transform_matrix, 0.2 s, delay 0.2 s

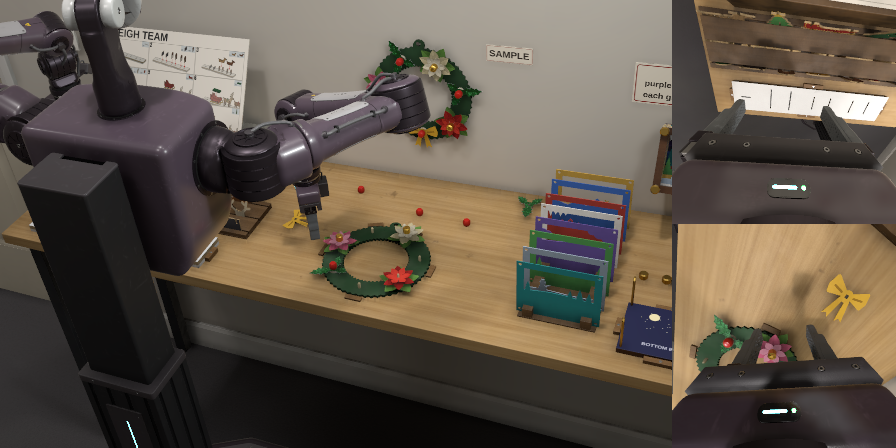R 400 -126 59, 0 0 -100, 85 52 0, 63. L 373 424 210, 0 0 -100, 0 -100 0, 110. Base. Camera -967 -913 1242, 70 38 -60, 39 -91 -11
right matrix: -0.522 0.853 -0.002 0.400 0.853 0.522 -0.003 -0.126 -0.002 -0.004 -1.000 0.059; gripper: 0.063
left matrix: 1.000 0.000 -0.002 0.373 0.000 -1.000 -0.001 0.424 -0.002 0.001 -1.000 0.210; gripper: 0.110
base: 0.000 0.000 0.000

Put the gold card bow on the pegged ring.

right matrix: -0.944 0.331 0.000 0.447 0.331 0.944 -0.005 -0.080 -0.002 -0.005 -1.000 0.056
left matrix: 1.000 0.001 -0.001 0.373 0.001 -1.000 -0.001 0.424 -0.001 0.001 -1.000 0.209
base: 0.000 0.000 -0.001
